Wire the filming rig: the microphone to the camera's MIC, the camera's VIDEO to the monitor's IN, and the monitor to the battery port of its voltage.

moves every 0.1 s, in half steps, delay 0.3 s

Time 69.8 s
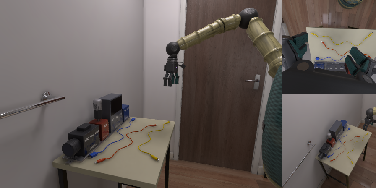C513 R550548524500600501447500415112e661446524

hold
R499494498
R500482500e500484500
R500468500e500466500
R499454498e500456500
R501448497e503456498
R499452498e503458498
R500460500e500460500
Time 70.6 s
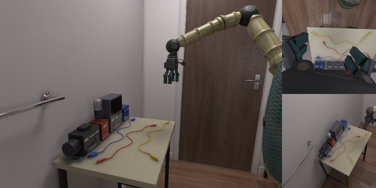C513 R550542524500600501447500415112e661440523

R500462500e500460500
R499460498e500460500
R501460497e500460500
R501462497e498460501
R500470500e497462502
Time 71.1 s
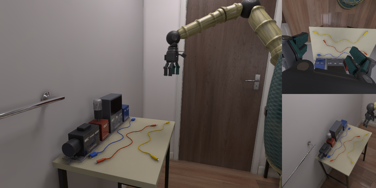C513 R550530524500600501447500415112e662429523

R500484500e497476502
hold
hold
hold
R499498498
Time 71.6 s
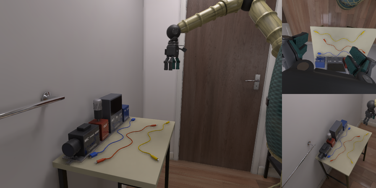C513 R550523524500600501447500415112e661421523

hold
B504500504
B514500512
B527501523
B538501533
R485506501 B547502539
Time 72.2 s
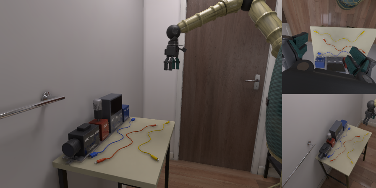C513 R549523524499600501448500415112e660421524

B553502545
B555502546
B555502546
B551502543
B544502538
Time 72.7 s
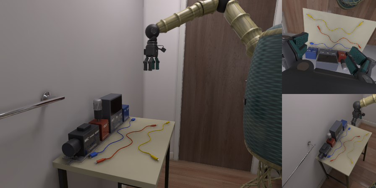C513 R507523516500600501461500408112e612421533

R503498497 B534501529
B522501517
R512494499 B509500507
hold
hold
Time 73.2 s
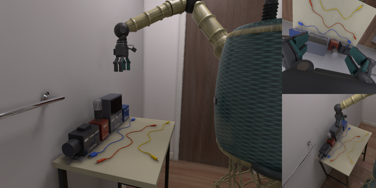C513 R469524504500600501474501404112e578421535

hold
hold
hold
hold
hold
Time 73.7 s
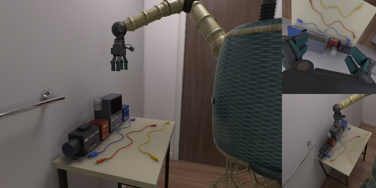C513 R467524503500600501475500403112e574421535

hold
hold
R495522489500498500460
R494544475500494500460
R490568461502482500460
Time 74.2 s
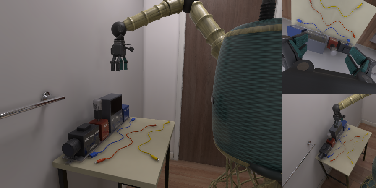C513 R468523503499600501475500403112e574421535

R484586452504470501460e440526492
R482600445502462501500
R484606444502458501500
R484606444503456503500e423540480
R483606440503456503500e421546480
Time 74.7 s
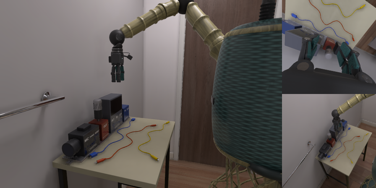C513 R464541494499600502492502400054e560427532

R483608440503456503500e420550475
R481608441503454503500e421550470
R482606443503454503500e422554468
R484608442501456504500e423556463
R484610444501456506500e424560461
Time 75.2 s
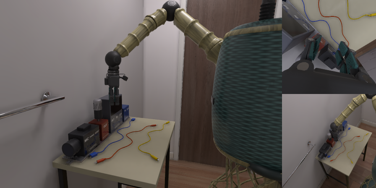C513 R460571478497600505533506406054e538439525

R483608449501458506500e428564460
R487604454501466504500e434564459
R488594462501476504500e445556460
R491574471500486502500
R493552481
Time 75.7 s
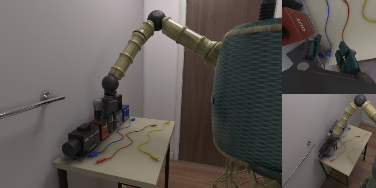C513 R455601463492600505568509427054e517456514

R496526491
hold
hold
hold
hold
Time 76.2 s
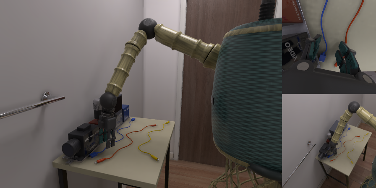C513 R453616457491600504574510433054e510464508

hold
R487506491500500500465
R475510481
R470512479
R472512480
R485508487499500502500
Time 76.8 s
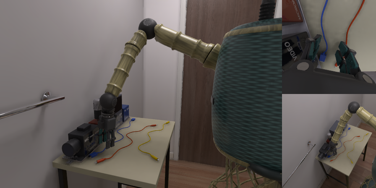C513 R452616457491599504574510433051e510465507

hold
hold
hold
hold
R498502500
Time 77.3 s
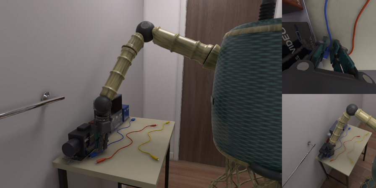C513 R447619453490599504573510433019e507469504

R500504500
R500508500e497510505
R500510500
R500512500
R500512500
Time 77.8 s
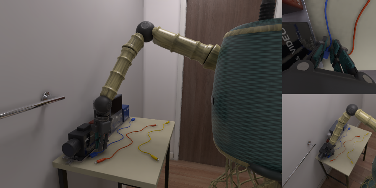C513 R447619453490599504573510433019e506469504

R502510500
R502510500
R500510500
R500510500
R500512498
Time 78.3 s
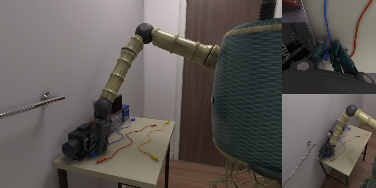C513 R447623453490599504574510433019e505472504

R500512498
R500500500
hold
hold
hold
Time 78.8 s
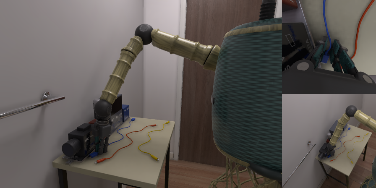C513 R447624453490599504574510433019e505473504

hold
hold
R500502498502500500481
R501502496
hold
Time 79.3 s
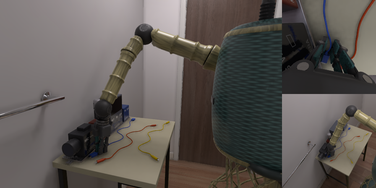C513 R447624453490599504573510433019e505472504

R500502498500498500500
hold
hold
hold
hold
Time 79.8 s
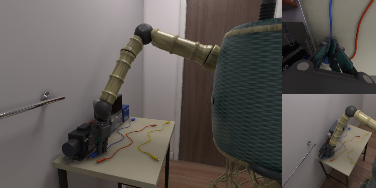C513 R447624453490599505574510434006e504472503

R520496497497500495500
R538494497491498490500
R541496500491496490500
R535502502492498492532
R522502499e507512529
Re504508516
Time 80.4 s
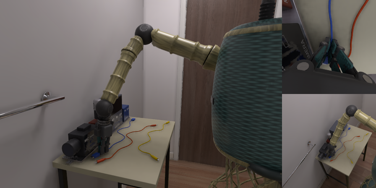C513 R452624453495600501575505434006e506473508

R500498498
R500496500
hold
hold
hold
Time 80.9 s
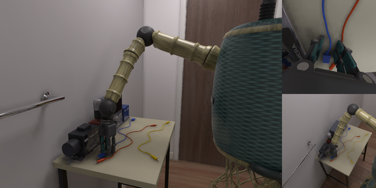C513 R456624452497600498576501434038e507474512

R500482492500500498526
R501464479500502498500
R504464456500514500500
R505478435500524500500
R504490433500524500500
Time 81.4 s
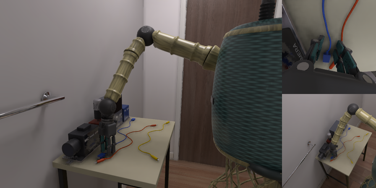C513 R456622452498600498576500434039e508473512

R502498448500518500500e487492454
R502500475e493500479
R503500495500502500500e497504497
Re500500502
hold
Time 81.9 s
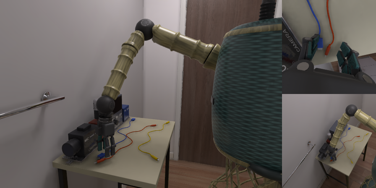C513 R456617437498600498563500422064e505467499

hold
hold
R505502503500502500460
R510506506500502500460
R512512505500502500461
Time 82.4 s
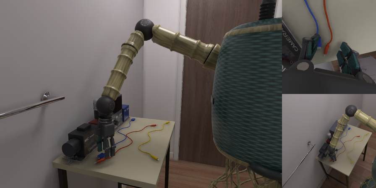C513 R457617437498600498563500422064e505467499

R514516505
R510518506
R505518505
R500516500
R495512495
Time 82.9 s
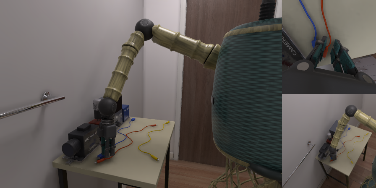C513 R459619438498600498561500421022e505467498

R485506487
R477502481
R474500480
R475500481e491520498
R485500487e496512501
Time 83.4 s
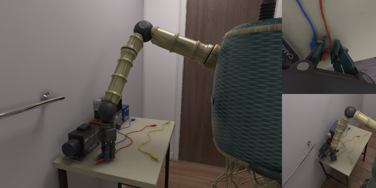C513 R457623437498600498561500421022e503471496

hold
hold
hold
hold
R500506500
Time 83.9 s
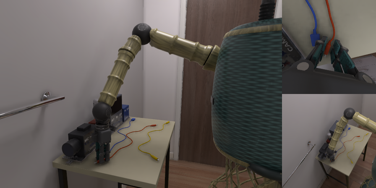C513 R453623434498600498561500421022e502473495

R500510500
R502510500
R502510500
R500500500
hold
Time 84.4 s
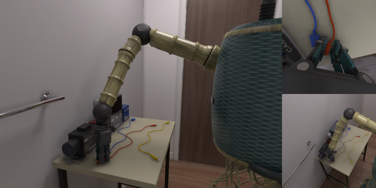C513 R453625434498600498561500421022e501474495

hold
hold
hold
hold
R502502500498500500478
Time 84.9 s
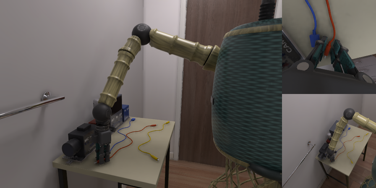C513 R453625434498600498561500421022e501474495

R502504500
hold
R501504498
hold
hold
hold
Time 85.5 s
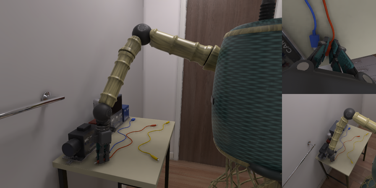C513 R453625434497600498561500421012e501474495

hold
R502484500500504500500
R500464502500510500500
R497456503500528500500
R499462502500548500500e513462486
R500466502500556500500
R499466502500556500500
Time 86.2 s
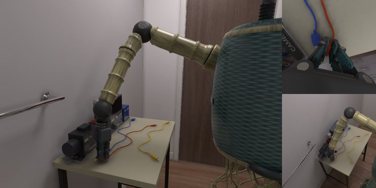C513 R453619434497600498552500415012e503468494

R499468504500556500500
R502470508500556498500e513464476
R503476514501556498500e513468478
R501486520502554500500e509474479
R486500520500536500500e500496490
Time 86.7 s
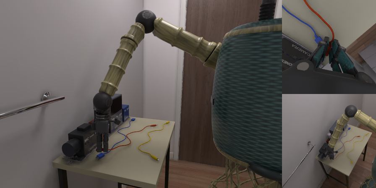C513 R453610436496600499501499400012e507457487

R473508517500518500500e494512501
R480508509500508500500
R493504504
hold
hold
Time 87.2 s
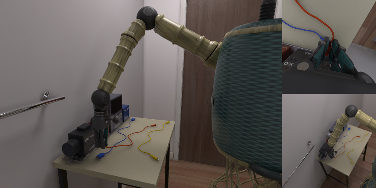C513 R450609440496600501471500404012e508456485

hold
hold
R484500502
R469500501
R467502502
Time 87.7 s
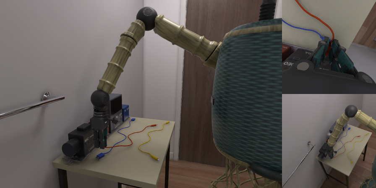C513 R450610440496600501471500404012e508456485

R474502504
R483500504
R486498503
R488498503500500502500
R488500503
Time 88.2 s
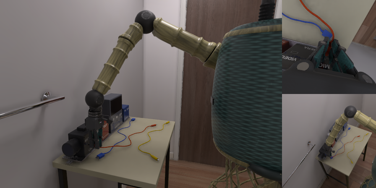C513 R442610441496600501471500404012e506460487

R490500502500500502500
hold
hold
hold
R488498503
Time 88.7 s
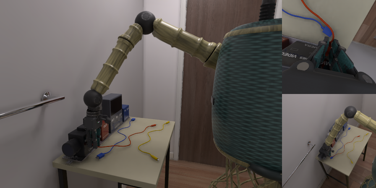C513 R441610442496600501471500404012e505460487

R483498504
R479500505500500502500e496510507
R477500506501500504500
R473500507501500506500
R473500507
R473500507
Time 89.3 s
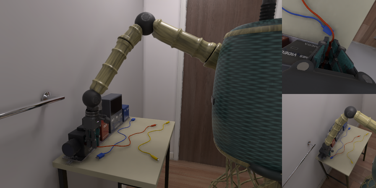C513 R439610442496600501471500404012e505462488

hold
R479500505
R486500503
R496498501499500502500
R504498499
